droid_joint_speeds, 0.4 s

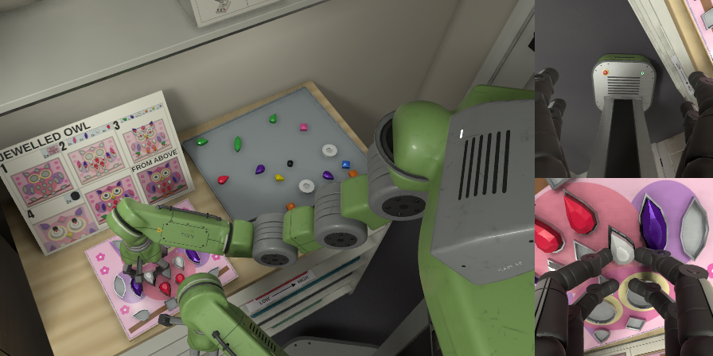R joints -2 27 3 73 133 129 122, 579 -181 32, 0 0 -100, 97 23 0, 19, tips 18 -17 146, 18 17 147, -18 12 145, -18 -14 145. L joints -32 -34 88 57 124 142 -114, 389 6 135, 0 0 -100, 0 -100 0, 126, tips 18 74 147, 18 -74 147, -18 -74 147, -18 74 147. Torso joints 741. Base. Camera 291 284 1224, 2 -54 -84, -99 -11 5

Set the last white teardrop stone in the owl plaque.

[0.00, 0.00, -0.01, -0.01, 0.02, -0.04, 0.02, 0.97, 0.000, 0.000, 0.000, 0.000, 0.000, 0.000, 0.000, 0.000, 0.000, 0.000, 0.000, 0.000, 0.00, 0.01, 0.00, -0.01, 0.00, 0.00, 0.00, 0.00, 0.000, 0.000, 0.000, 0.000, 0.000, 0.000, 0.000, 0.000, 0.000, 0.000, 0.000, 0.000, 0.000, 0.000, 0.000, 0.000]
